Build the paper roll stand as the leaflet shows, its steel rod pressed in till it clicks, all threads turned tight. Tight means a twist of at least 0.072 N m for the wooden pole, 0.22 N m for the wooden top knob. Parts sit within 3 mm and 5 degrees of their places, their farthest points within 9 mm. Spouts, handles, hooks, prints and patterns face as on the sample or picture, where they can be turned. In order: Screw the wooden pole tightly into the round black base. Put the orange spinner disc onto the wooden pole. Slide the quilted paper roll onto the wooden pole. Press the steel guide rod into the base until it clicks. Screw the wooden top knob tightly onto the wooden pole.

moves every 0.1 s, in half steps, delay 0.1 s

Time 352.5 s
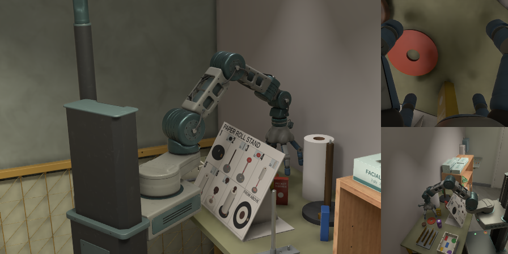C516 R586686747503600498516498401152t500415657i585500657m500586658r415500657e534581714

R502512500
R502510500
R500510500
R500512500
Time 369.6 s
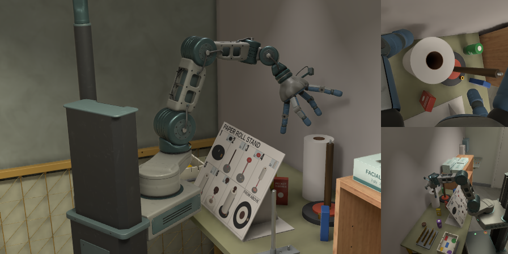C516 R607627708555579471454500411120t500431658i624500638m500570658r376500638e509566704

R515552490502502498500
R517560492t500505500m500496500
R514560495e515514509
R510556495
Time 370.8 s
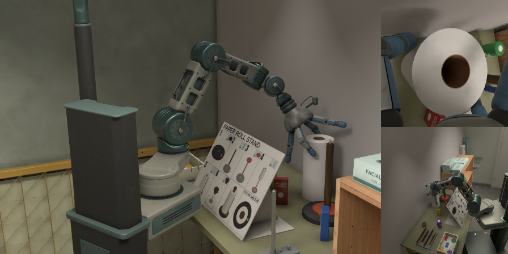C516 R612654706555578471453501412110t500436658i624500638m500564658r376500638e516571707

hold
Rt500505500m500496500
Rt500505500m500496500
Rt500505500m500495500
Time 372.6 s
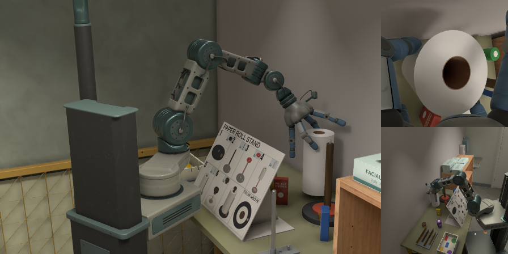C516 R612645705557579478462501407095t500444657i608500650m500557657r388500648e511566701

R499402470509472505500t500505500m500493500
R498396466508470503500
R500396466508470503500
R500396466506476503500
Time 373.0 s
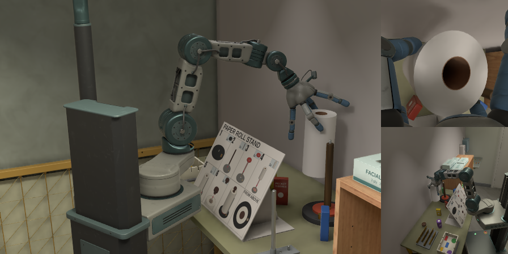C516 R612624700558581494482506402094t500445657i608500650m500557658r386500647e503562691

R500396464506486501500
R500398464
R500398462502498500500
R500400458502500500500
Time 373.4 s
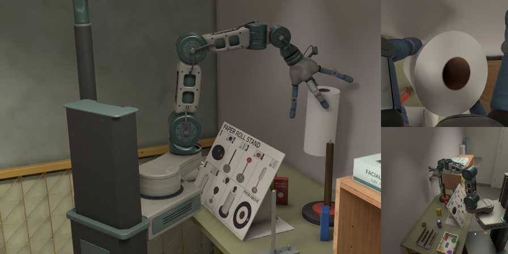C516 R611605693557582502491509401093t500445657i608500650m500557658r386500647e503561687

R499404454500502498500
R500412444498504496500
R499426434495506494500
R500464420491508495500
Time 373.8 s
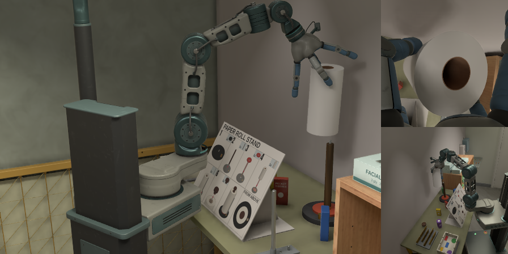C516 R611585683559581501491508401093t500445657i608500650m500557658r386500647e507561682

R500500418489508495500
R499520436490508497500
R498524458492506499500
R498518480496504498500
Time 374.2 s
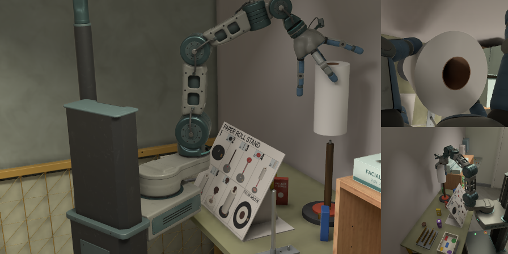C516 R611582666561579492485502401093t500445657i608500650m500557658r386500647e506561681

hold
hold
hold
R500512502
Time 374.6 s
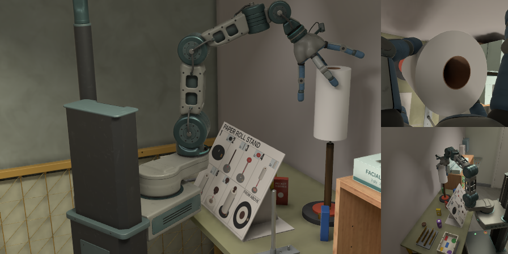C516 R611584664562578490484501401093t500445657i608500650m500557658r386500647e505561681

R502522504
R502528504
R502532504
R500534502
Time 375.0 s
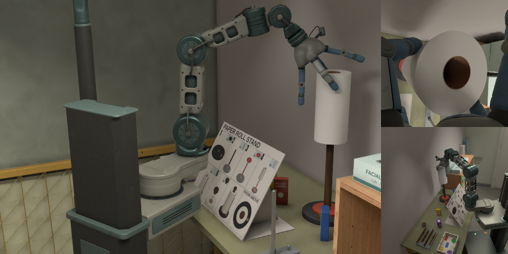C516 R611588665561578490484501401093t500445657i608500650m500557658r386500647e504561682

R500538500
R500550500500502500500
R500566500
R498576500
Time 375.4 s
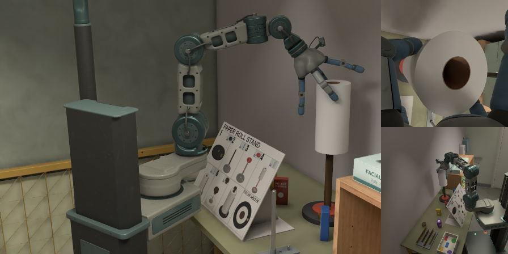C516 R612599665561578490483501401093t500445657i608500650m500557658r386500647e501561683

R498578500e495500513
R498578500500502500500
R498578502
R500580500
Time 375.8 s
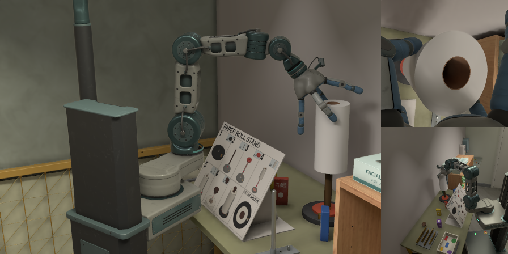C516 R612616665561578489482501402093t500445657i608500650m500557658r386500647e501561685

R500580498
R498580500
R498576500
R500566500
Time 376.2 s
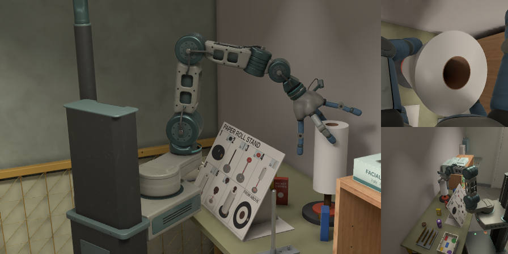C516 R612634665561578489482501402093t500445657i608500650m500557658r386500647e504561684

R500554500
R498542500
R498530500
R500516500
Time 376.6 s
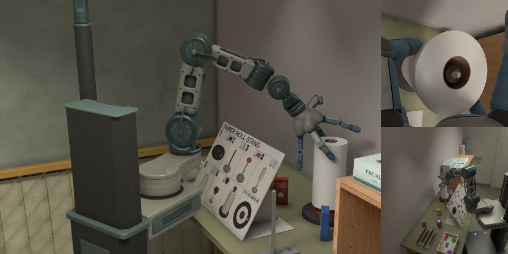C516 R612645665561578489482501402093t500445657i608500650m500557658r386500647e508562684

hold
hold
hold
hold
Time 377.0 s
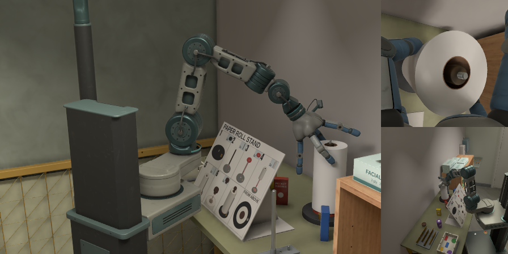C516 R612646665561578489482501402093t500445657i608500650m500557658r386500647e509562684

hold
R498502500
R498506500
R500508500t500502500m500495500
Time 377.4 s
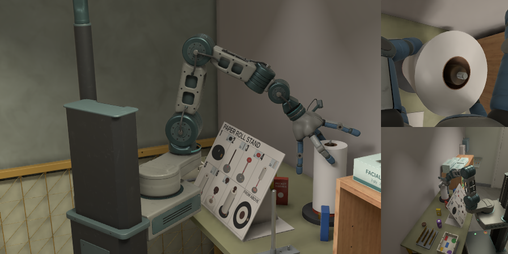C516 R611647665561578489482501402093t500445657i608500650m500557658r386500647e509562684

Rt500501500m500498500
Rt500499500m500501500
Rt500497500m500503500
Rt500495500m500505500
Rt500490500i508500495m500510500r495500496
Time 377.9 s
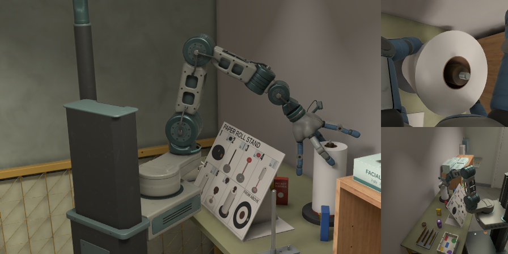C516 R612648665561578489482501402097t500443658i608500650m500559658r386500647e509562684

Ri512500492m500507500r493500495
Ri512500491m500504500r494500495
Ri508500493r494500495
Ri505500495
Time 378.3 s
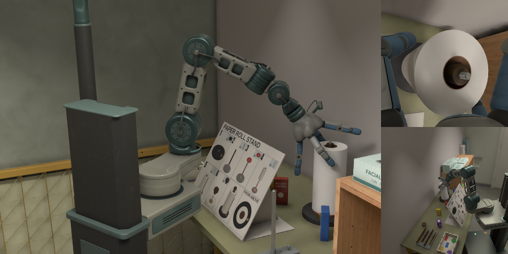C516 R612648665561578489482501402113t500434658i618500643m500566658r381500642e509562684

Ri503500497r497500497
Ri502500498
hold
Ri501500499
hold
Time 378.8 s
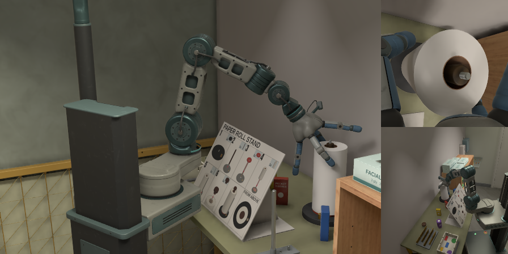C516 R612648665561578489482501402113t500434658i624500638m500566658r376500639e509562684

R500500498t500505500m500496500
hold
Rt500505500
Rt500505500m500496500
Rt500505500m500496500
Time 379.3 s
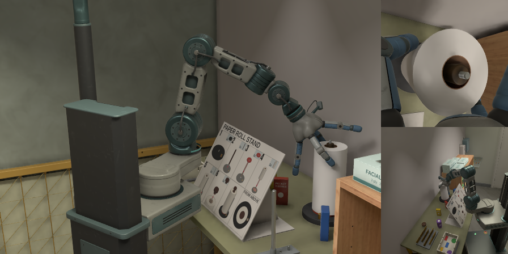C516 R612648665561578489482501402103t500440658i624500638m500562658r376500639e509562684

Rt500505500m500496500
Rt500505500m500496500
Rt500502500m500497500
Rt500503499i497500503m500493499r502500502
Ri495500504r505500504
Rt500504499i493500506m500493499r506500505
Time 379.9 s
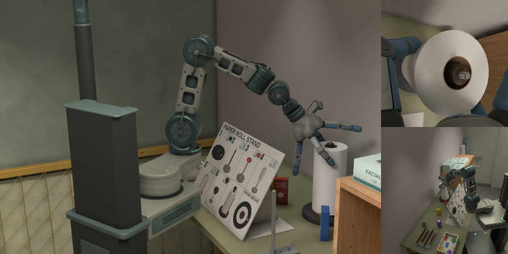C516 R612648665561578489482501402097t500444657i623500639m500559658r377500639e509562684

Rt500505500i493500505r506500505
Ri494500505r507500505
Ri494500504r507500505
hold
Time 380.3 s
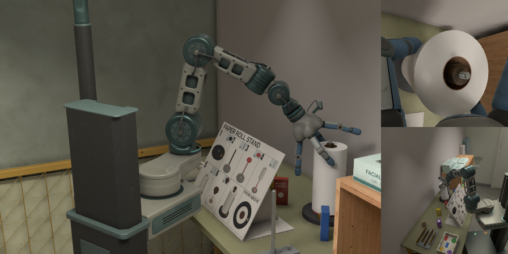C516 R612648665561578489482501402095t500445657i615500645m500559657r385500646e509562684

Ri494500504m500493500r506500504
R500496500
R498494500
hold
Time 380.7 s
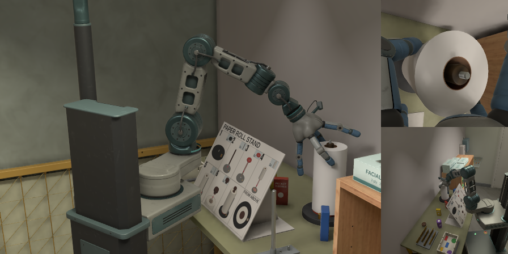C516 R612647665561578489482501402094t500445657i609500649m500558658r391500650e509562684

R496498500
R496502500
R498506500t500503500m500496500
Rt500501500m500499500
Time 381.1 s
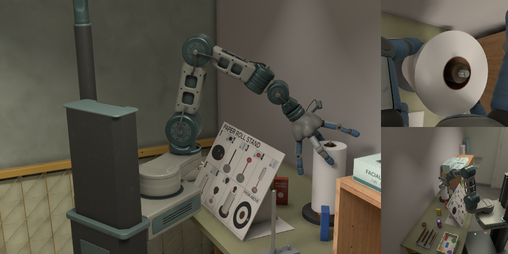C516 R611647665561578489482501402094t500445657i608500650m500558658r392500650e509562684

Rt500499500m500501500
Rt500496500m500503500
Rt500494500m500505500
Rt500490500i508500495m500509500r492500495
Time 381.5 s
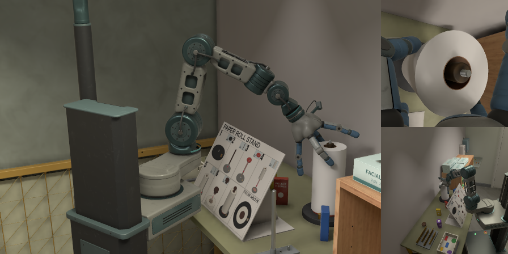C516 R611648665561578489482501402101t500441657i608500650m500561658r392500650e509562684

Rt500493500i511500492m500505500r488500492
Ri512500491r488500491
Ri509500493r492500493
Ri506500495r495500495
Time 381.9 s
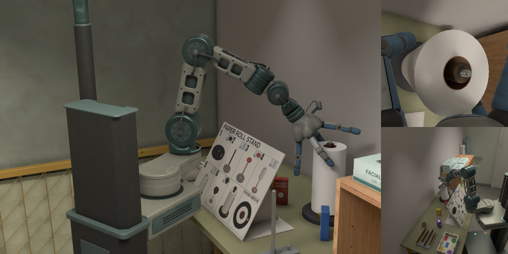C516 R611648665561578489482501402112t500435657i621500641m500566658r380500641e509562684

Rr497500497
Rr498500498
hold
R500496500t500497500m500503500r499500499
R500480500
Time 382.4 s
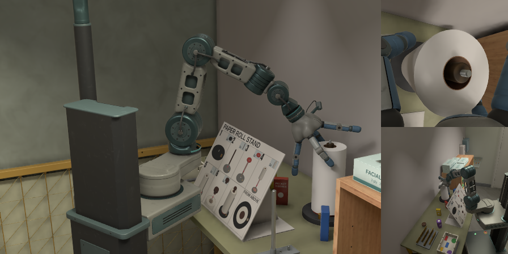C516 R611648665561578489482501402112t500434657i624500638m500566658r377500639e508562684

R500460500
R500442498
R498432496500502500500t500506500m500495500
R489430489500504502500t500512500m500489500
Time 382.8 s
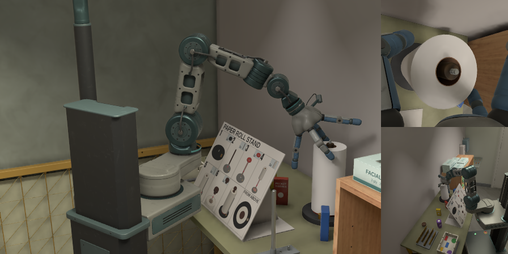C516 R611638665561578489482501402117t500432657i624500638m500568658r376500638e504561685

R480430480500506504500t500512500m500489500
R468434465501508506500t500512500m500489500
R459438456501512506500t500512500m500488500
R455442450501514506500t500512500m500488500
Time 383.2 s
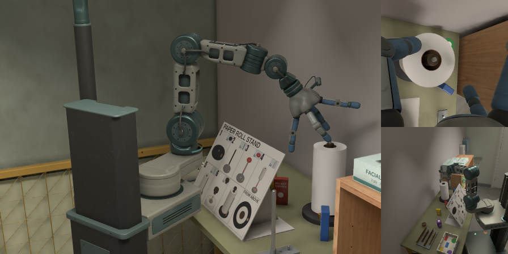C516 R605624659558580486477500403090t500447658i624500638m500556658r376500638e497560685

R450448449503516508500t500512500m500488500
R448456443503518508500t500512500m500487500
R445466439503520508500t500512500m500487500
R441480438501522508500t500512500m500487500
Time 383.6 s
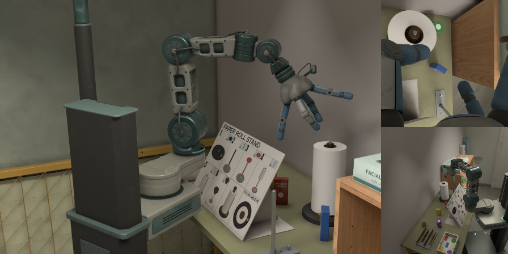C516 R594613648553583481465501406059t500463658i624500638m500541658r376500638e492561686

R441496436503522508500t500511500m500487500
R441516438503522508500t500506500m500494500
R443530438503524508500t500503500m500494500
R446540441503524508500t500507497i499500501m500490496r502500502
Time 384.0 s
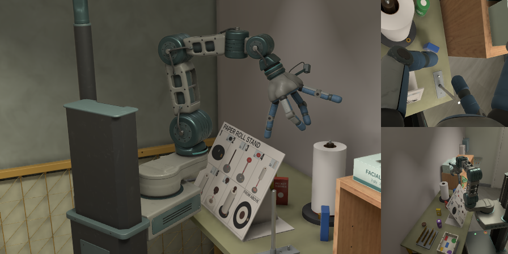C516 R581614634545586475451500413035t500475658i624500638m500528658r376500638e491562689

R448544443503524506500t500501499i500500499m500498499r499500500
R448548445503522506500t500499500m500499500
R448550447503522506500i501500499m500502501
R450550449505524506500m500501501
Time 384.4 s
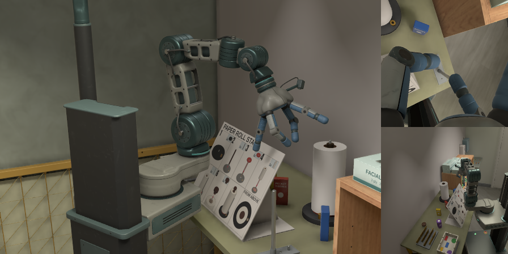C516 R570623622537588470437500423029t500476657i623500638m500524657r376500638e493562690

R452552449505524506500
R453554451505524506500
R455554452505522506500
R464544462502518504500
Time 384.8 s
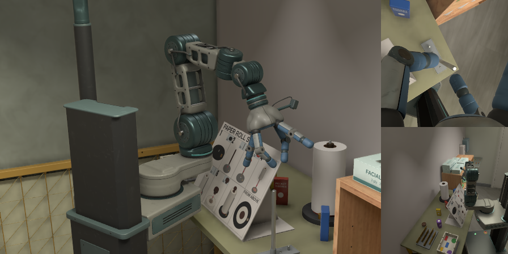C516 R559635611528590468424500435030t500476657i624500638m500525657r375500638e498562687

R475530470502514502500
R484516486
hold
hold
